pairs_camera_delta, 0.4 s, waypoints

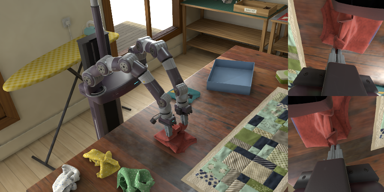R 144 214 1631, 17 86 49, 66 27 -70, 4. L 243 156 1703, 17 86 48, -65 -27 71, 6. Base. Camera 1214, -9 -82 -56

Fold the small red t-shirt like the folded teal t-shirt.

R: position x=+19 y=+36 z=+3 rotation rx=-1.8 ry=+1.3 rz=-1.6 grip=+2 | L: position x=+18 y=+36 z=+4 rotation rx=-1.6 ry=+1.2 rz=-1.4 grip=-1 | base forward=+0 left=+0 turn_left=+0.0
